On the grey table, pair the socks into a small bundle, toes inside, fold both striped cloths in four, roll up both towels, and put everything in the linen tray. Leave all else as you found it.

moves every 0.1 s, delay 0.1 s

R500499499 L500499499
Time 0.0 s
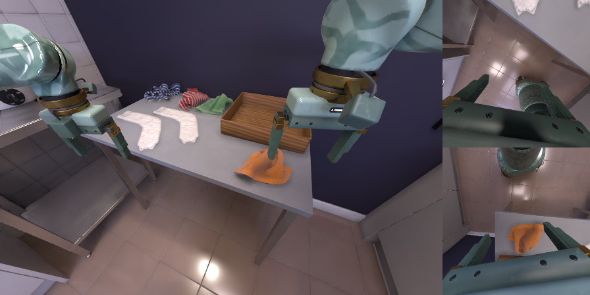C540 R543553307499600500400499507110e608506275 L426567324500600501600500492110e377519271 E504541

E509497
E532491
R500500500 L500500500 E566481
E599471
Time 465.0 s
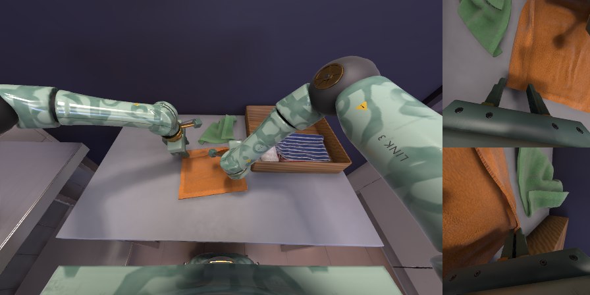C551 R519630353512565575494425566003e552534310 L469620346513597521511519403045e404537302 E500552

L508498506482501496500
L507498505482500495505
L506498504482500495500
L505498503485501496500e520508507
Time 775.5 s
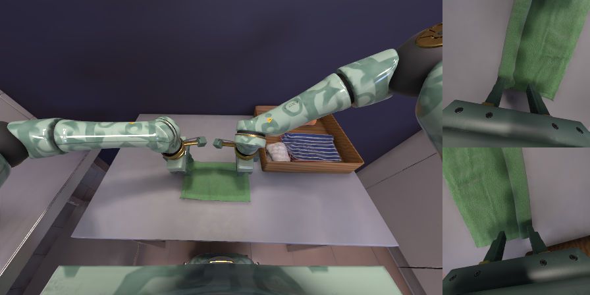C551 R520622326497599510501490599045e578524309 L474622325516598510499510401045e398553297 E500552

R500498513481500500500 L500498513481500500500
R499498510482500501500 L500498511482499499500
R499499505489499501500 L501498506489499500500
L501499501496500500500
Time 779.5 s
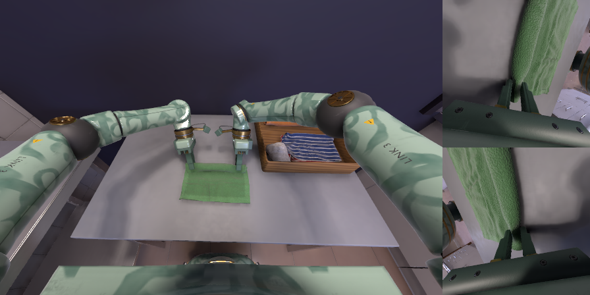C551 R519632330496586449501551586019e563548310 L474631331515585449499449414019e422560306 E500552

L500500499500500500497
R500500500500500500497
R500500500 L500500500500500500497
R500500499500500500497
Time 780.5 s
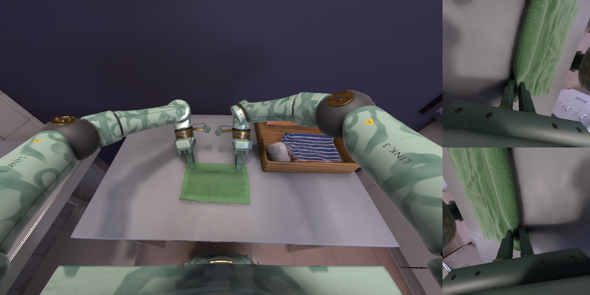C551 R519632330496586448501552586013e563549310 L475631331515585449499449414011e423561306 E500552

R501497500509500500500 L500497500508500500500e485491498
R500496501514500500500 L500496501513500500500
R500496503517500500500 L500496502517500500500
R500495505519500500500 L500495505519500500500
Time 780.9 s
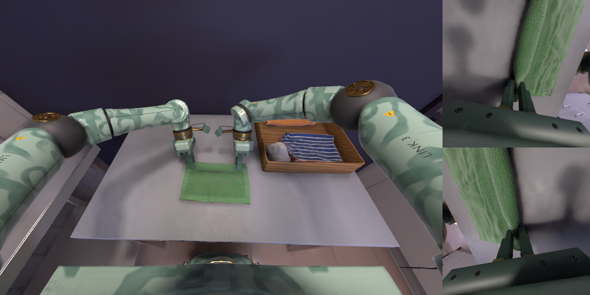C551 R519631330496592461501539592013e568544311 L475630331515591462499461408011e417558306 E500552

R500496507519500500500 L500495507519501499500
R500497509518500500497e506481499 L500497509518501499500
R500497512516500500500 L500498511517500500500
R500497514516500500500 L500498513516500500500
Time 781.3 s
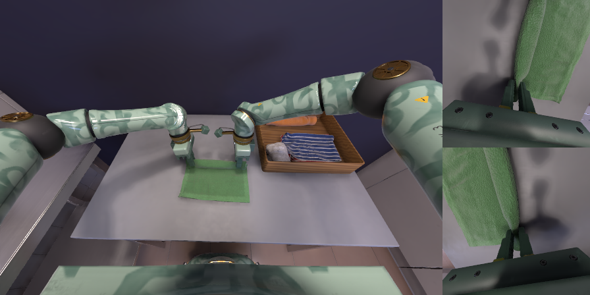C551 R520629334496599488501513599012e574536310 L475629335516598487498487401011e409555303 E500552

R501498516516500500500 L500497515516500500500
R501498516516500500500e503493499 L500498515516500500500
R500498515516500500500e503500500 L500498514516500500500
R500499511516500500500e507502499 L500499510516500500500
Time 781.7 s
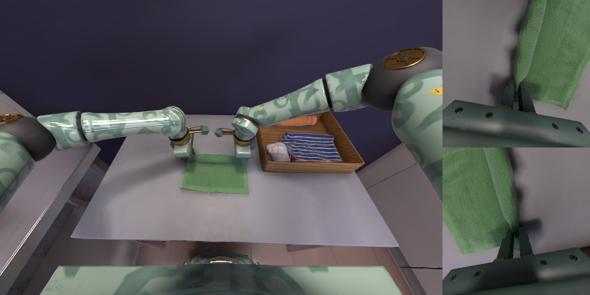C551 R520628340497599511501489599012e575531310 L475628341516598510498511401011e406555301 E500552

R500499507516500500500e507503499 L500499506516500500500
R500500501516500500500e502503500 L500500500516500500500
R500501496517500499500 L500500496517500500500
R500501492517500499500 L500500493517500500500
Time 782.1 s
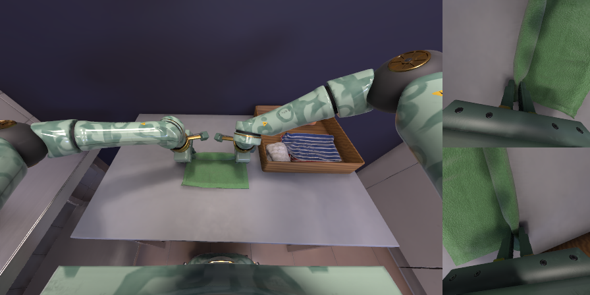C551 R520628343497594533501467594012e577532310 L475627343516593533499533406011e402556299 E500552

R500500490517500500500 L500501490517500500500
R500501490514500500500 L500501489515500500500
R499502490512500500500 L500502490512500500500
R499502490511500500500e473491502 L500502491511501500500
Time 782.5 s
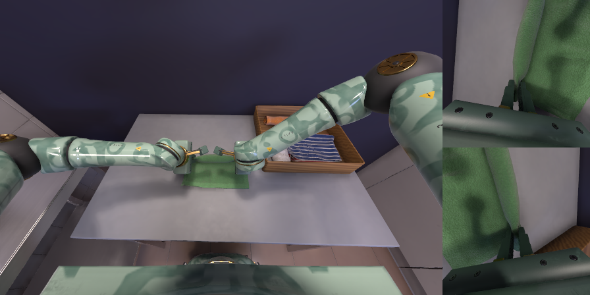C551 R520629339498585553501447585012e574533310 L475628339516583553499554416010e398562295 E500552

R499501491510500500500e446472499 L500502490510501500500
R500500491e453474497 L499502489
R502501490500501500500e481489498 L499502489500500499500
R503502490496501500500 L501502491497500500500
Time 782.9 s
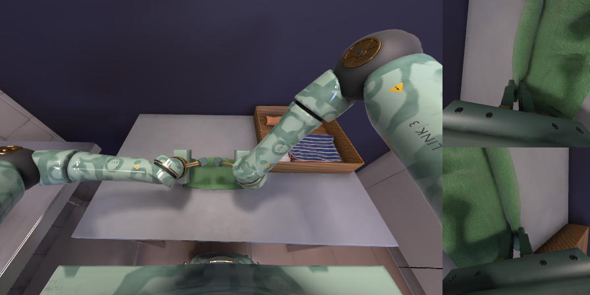C551 R519630335497578562501438578012e559526310 L475629335517577561499562422010e397566292 E500552

R502502492496500500500 L502501493496500500500
R500500495 L500500495
L499500497
hold
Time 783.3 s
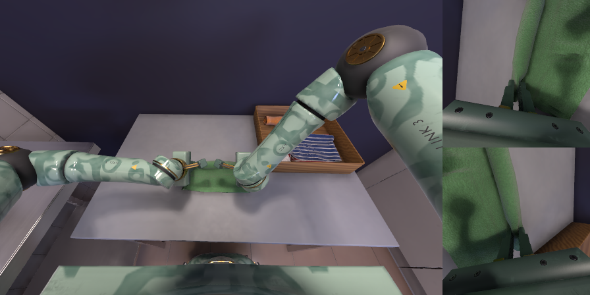C551 R520630332497581559501441581012e559525310 L475629332517580558499559419011e396566291 E500552

hold
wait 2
R499500500
hold
hold
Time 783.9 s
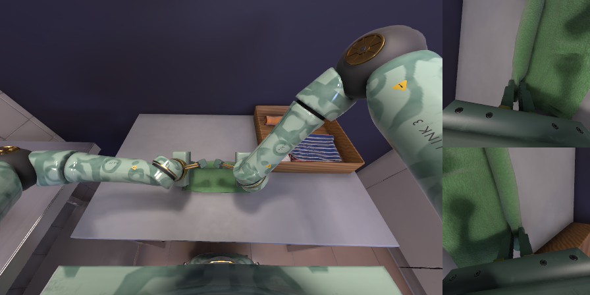C551 R519630332497581559501441581012e559525310 L474629332517580558499559419011e396566291 E500552

hold
R500500498498500500500 L500500498498500500503
R500499496496500500513e508501500 L500500496496500500515
R500499495495500500500e514502501 L500499495495500500500
R500499494495500500500e513503501 L501499493495500500500
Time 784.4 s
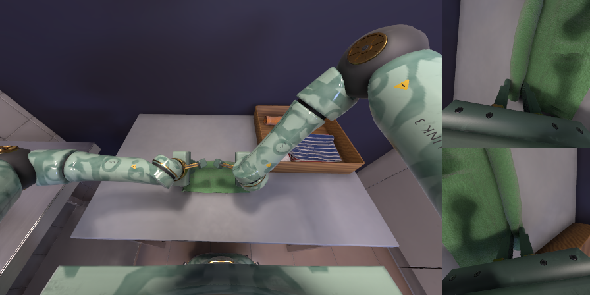C551 R519630331497582557501443582025e560525310 L475630331517581556499557418025e396566291 E500552

R500500491495500500500e507501500 L500500492495500500500
R500499490495500500503 L500499491495500500503
R500499488495500500500 L500499489496500501500
R500500488495500500500 L500499488496500501500
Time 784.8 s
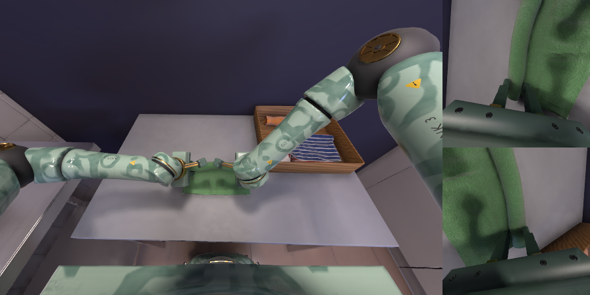C551 R519630328497586551501449586028e564526310 L474630328517585550499551414029e396564292 E500552

R500499490495500500500 L500499490495500500500
R500498492495500500508 L500498492494500500508
R500493493491500500500e514494499 L500493493490500500500
R501487495486501500506e521492497 L500487495486499500506
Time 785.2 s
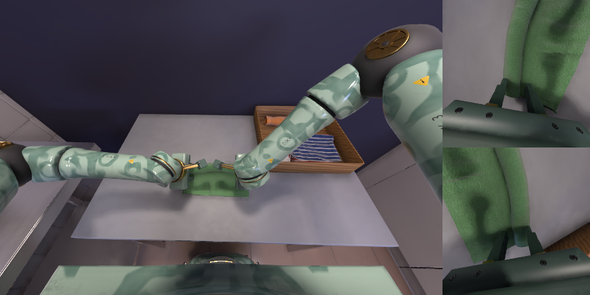C551 R519630324497590544501456590036e565524310 L474629324516589543499544410037e396563292 E500552

R501483497483500500500e525492496 L500483497484499500500
R500483499483500500503e524495496 L501482499483500500503
R499488502482500500500e521505498 L500488502482500500500
R499493507482500500504e515513500 L500492508482500500504
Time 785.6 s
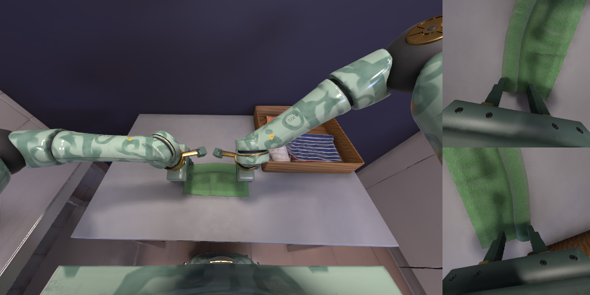C551 R519624323497597524501477597045e574522309 L474624323516596523499523403046e396556295 E500552

R500497511481500500500 L500497512481500500500
R500497515481500500504 L500497515481500500504
R500497515481500500500 L500497514481500500500
R499498512482500501500 L500497512482500500500
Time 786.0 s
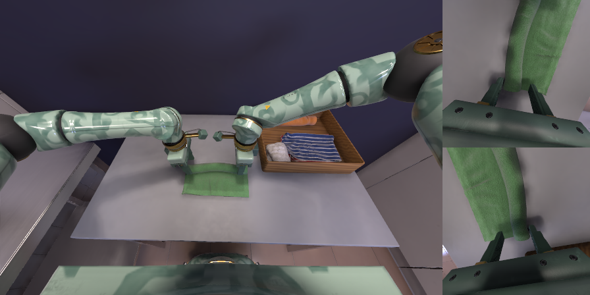C551 R519621327497600496502504600053e578527309 L474621327516599496499496400054e401551300 E500552

R500499506489500501500 L501498507489500500500
R500499501 L501499502496500500500
R500499499
R500499499500500500500
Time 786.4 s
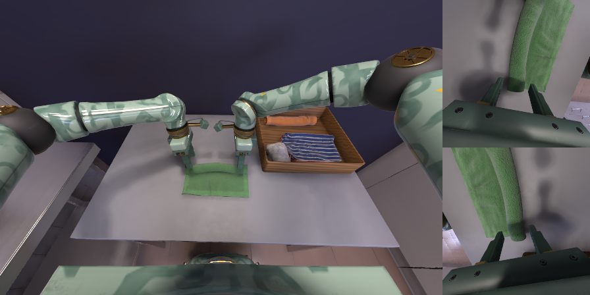C551 R519621330496598479502521598053e576531309 L475620331516597479498479402054e407551303 E500552

hold
hold
R498501500494500500500 L501501499494500500500
R496502501488500500500 L503502499488500500500
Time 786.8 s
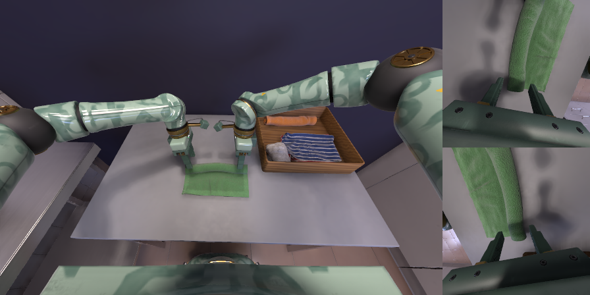C551 R519621330496598479502521598053e576531310 L475620331516597479498479402054e407551303 E500552

R495503503485499500500 L506503500485500501500
R494503503485500500500 L506503501485500501500
R495504501485500500500 L505503500485500500500
R496505500486500500500 L504505499486499500500
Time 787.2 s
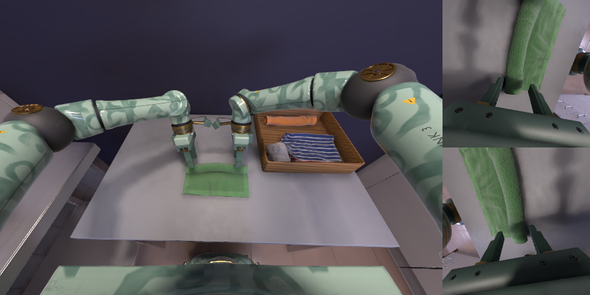C551 R517622331496592460501540592053e568538311 L477622331515591461499460408054e416553306 E500552

R498508500490500500500 L502509499490499500500
R499512499495500500500 L501512499494500500500
R500514499497500500500 L500513499497500500500
R500513498497500500497 L500513498497500500497
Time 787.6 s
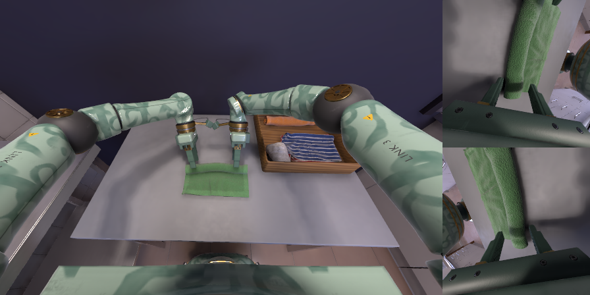C551 R516626331496584446501554584053e559546311 L478625331515583447499446416054e424557308 E500552

R500509498 L500509498
R500505498500500500497 L500505497
R500502497 L500502497501500500497
R500502495500500500497 L500503495
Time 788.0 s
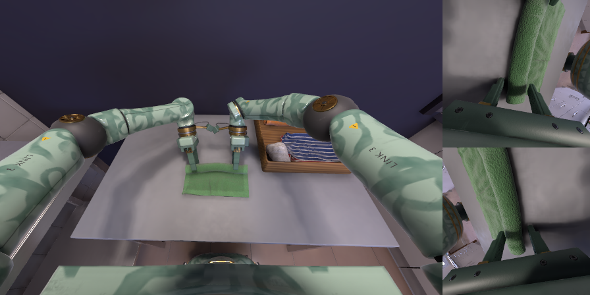C551 R516630331495583444501556583047e557550310 L478629330515582444499444417051e426560307 E500552

R500503494 L500503494500500501497
R500503493500500500497 L500504493
R500503492 L500503492499500500497
R500503492499500500497 L500504491
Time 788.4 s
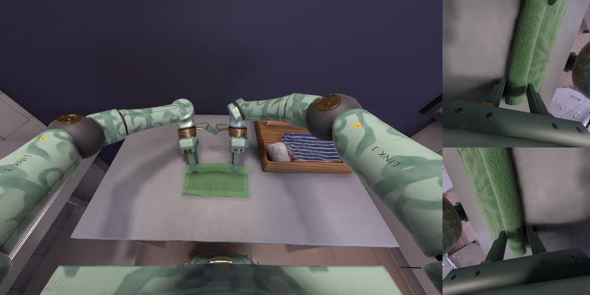C551 R516630330495583445501555583041e558550310 L478630329515583446499445416044e425560307 E500552

R500503492 L500503492499500500497
R500503493499500500497 L500504492
R500503493 L500503494499500500497
R500503495499500500497 L500503494
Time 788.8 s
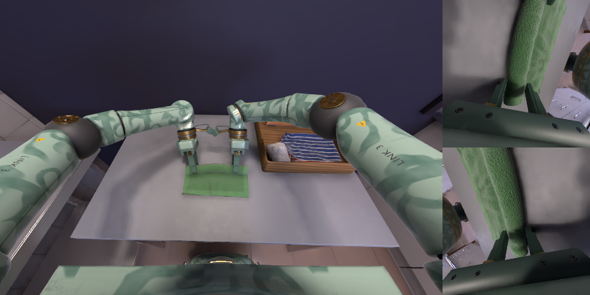C551 R516631328495584445501555584036e560549310 L478630328515583446499445416039e424560307 E500552

L500503495498500500497
R500502496499500500497
L500502496499500500497
R500501497499500500497
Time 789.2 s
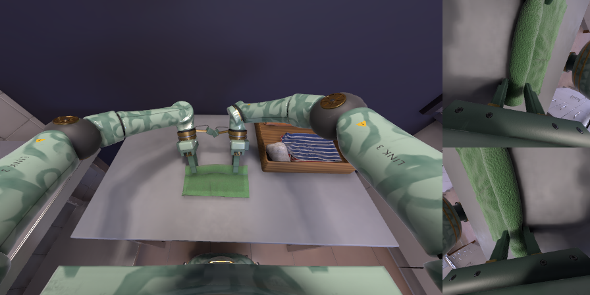C551 R516631328496583445501555583029e560549310 L478630327515582445499445417033e424560307 E500552

L500502497499500500497
R500501499499500500497
L500501498499500500497
R501500499500500500497
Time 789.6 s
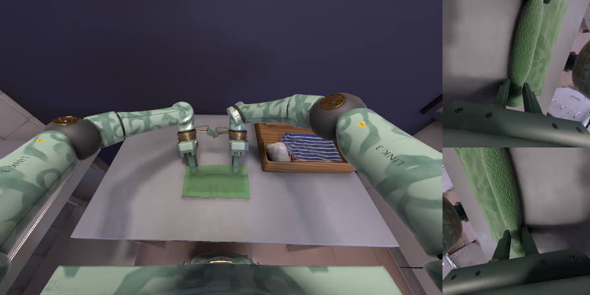C551 R516631327496583444501556583023e560550310 L477631327515582445499445417028e423561307 E500552

L500500499500500500497
R500499500500500500497
L500499500500500499497
R500500500500500500497
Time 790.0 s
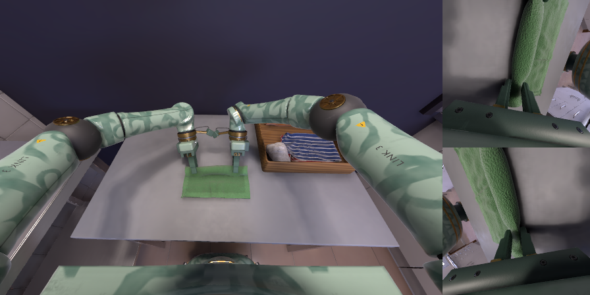C551 R516631327496583444501556583018e560550310 L477631326514582445499444417022e423561306 E500552

L500500500500500500497
R500500500500500500497
L500500499500500500497
R500500499500500500497
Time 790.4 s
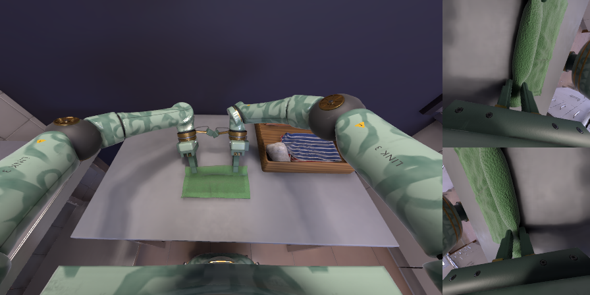C551 R516632327496583444501556583015e560550310 L478631326515582445499444417019e424561306 E500552

hold
hold
L500500500
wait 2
R501498500504500500500 L500498499504500500500e494494501
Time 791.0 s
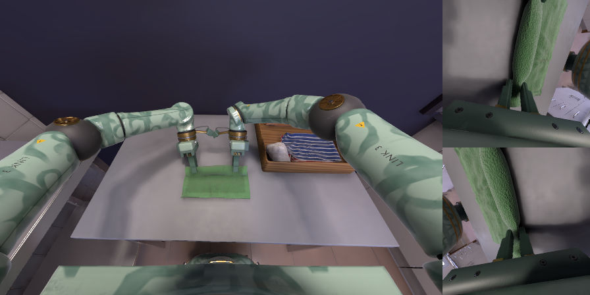C551 R516631327496583444501556583013e560550310 L478631326515582445499444417018e424561306 E500552

R501497500509500500500 L500497500508500500500
R501495500514500500500 L500495501513500500500
R500495502517500500500 L500495503517500500500
R500495505518500500497 L500495505519500500500
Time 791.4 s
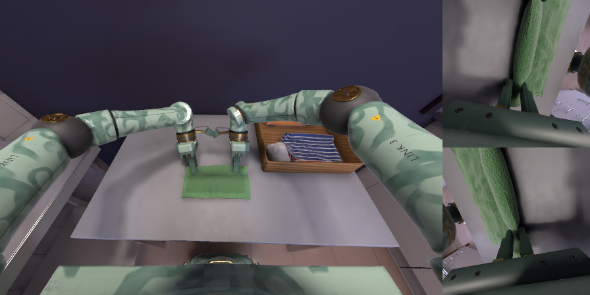C551 R516630327496589454501546589013e565545311 L477630327515587454499453412018e419558306 E500552

R500495507518500500500 L500495507519500500500
R500496510518500500500 L500496510519500500500
R500497513518500500500 L501497514518500499500
R500497517518500500500 L501497519518500499500
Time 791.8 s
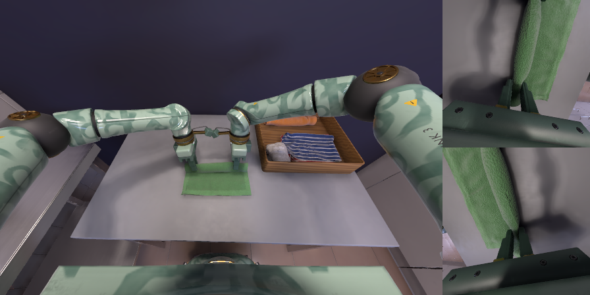C551 R516629330496598479501521598012e572537311 L477628330515597480499480402018e410555304 E500552

R500498520518500500500 L500498522518500500500
R500498521518500500500 L500498522518500500500
R500498519518500500500e502493499 L500498520518500500497
R501499515518500500500e504497499 L500498515518500500500
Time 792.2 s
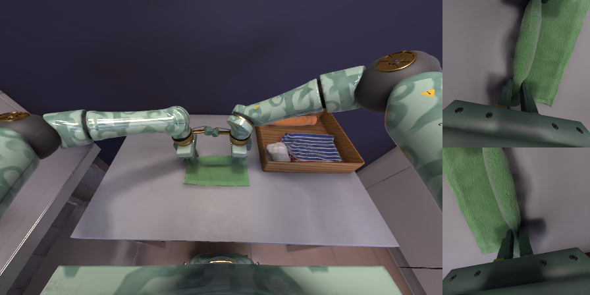C551 R516628338497600505501495600012e572532310 L478627338516599505499506400017e407554302 E500552

R500499510518500500500e503502500 L500499510518500500500
R500499503518500500500e501500500 L500500503517501500500
R500500496517500500500 L499501496517501500500
R500501492517500500500 L500501492517500500500
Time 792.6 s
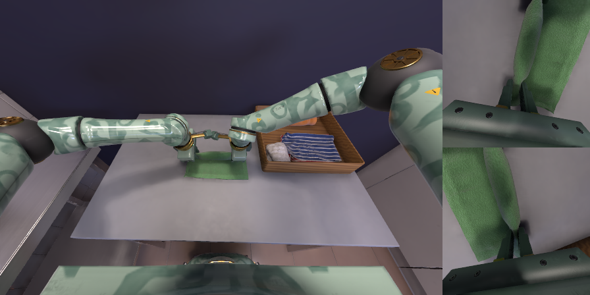C551 R516628343497595531501469595012e573531310 L478627343516594530499531405016e404556300 E500552

R500501490517500500500 L500501490516500500497
R500501490514500500500 L500501490514500500500
R500501491512500500500 L500501490512500500500
R499502491511500500500e483501501 L500502490511500500500e497511494
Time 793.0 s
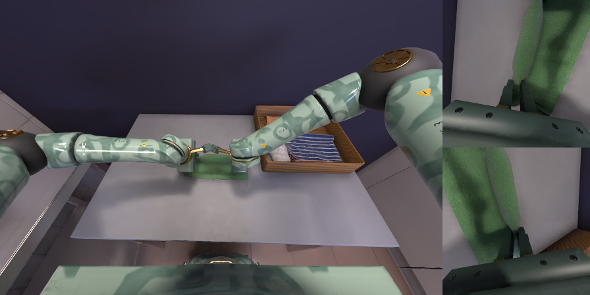C551 R516628339497586551501449586012e571532310 L478627339517585551499551414015e401561296 E500552

R500502490510500500500e462485500 L500502490510500500500e498510494
R501502490e464482498 L500502490
R501501490500500499500 L500502489500500500500
R501502490496501499500 L500502490497500500500
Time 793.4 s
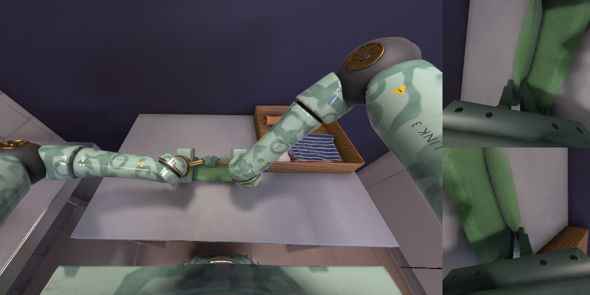C551 R516629335497578562501438578012e560528311 L478628335517577561499562422015e400566294 E500552

R501502492496501500500 L501501492496500500500
R500501495 L500501495
hold
R500500499
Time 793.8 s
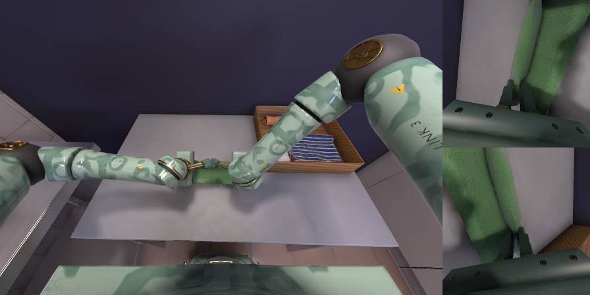C551 R516630332497581559501441581012e560527310 L478629332517580558499559419015e399566294 E500552

hold
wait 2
R500500498498500500500 L500499498498500500500
R500500496496500500513 L500500496496500500510
R500500494495500500500 L500500494495500500500
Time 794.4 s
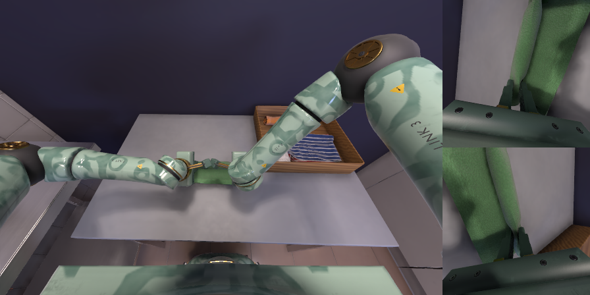C551 R516630332497581558501442581012e560527310 L478629332517580557499558419015e399566294 E500552

R500500493495500500512 L500500494495500500503
R500500492495500500500 L500499492495500500500
R500500491495500500500 L500499490495500501500
R500499489495500500500 L500499489495500501500
